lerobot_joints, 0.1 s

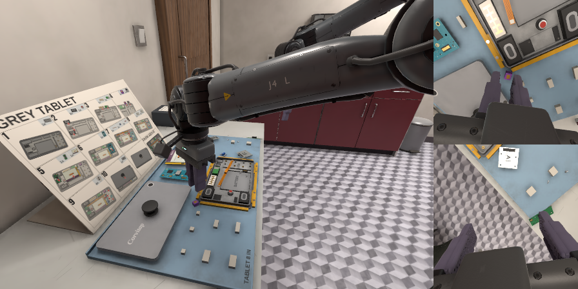R joints -58 -6 12 123 -35 -52 -30, 110 -212 144, 18 21 -96, 76 -65 0, 94. L joints -2 9 -28 83 -29 -76 -78, 339 108 69, -1 1 -100, -71 70 2, 18. Torso joints 727. Base. Camera 254 511 395, 7 -88 -47, -100 -8 -1
{"right_j1.pos": -57.5, "right_j2.pos": -5.6, "right_j3.pos": 11.9, "right_j4.pos": 122.8, "right_j5.pos": -34.8, "right_j6.pos": -51.7, "right_j7.pos": -30.3, "right_grip.pos": 100, "left_j1.pos": -1.7, "left_j2.pos": 9.2, "left_j3.pos": -28.2, "left_j4.pos": 82.7, "left_j5.pos": -29.1, "left_j6.pos": -75.9, "left_j7.pos": -77.8, "left_grip.pos": 19, "t1.pos": 727.1, "forward.pos": 0.0, "left.pos": 0.0, "turn_left.pos": 0.0}

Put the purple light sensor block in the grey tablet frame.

{"right_j1.pos": -57.5, "right_j2.pos": -5.6, "right_j3.pos": 12.0, "right_j4.pos": 122.7, "right_j5.pos": -34.7, "right_j6.pos": -51.7, "right_j7.pos": -30.4, "right_grip.pos": 100, "left_j1.pos": -2.1, "left_j2.pos": 10.4, "left_j3.pos": -26.0, "left_j4.pos": 83.5, "left_j5.pos": -32.4, "left_j6.pos": -74.8, "left_j7.pos": -81.7, "left_grip.pos": 19, "t1.pos": 727.2, "forward.pos": 0.1, "left.pos": 0.0, "turn_left.pos": 0.0}
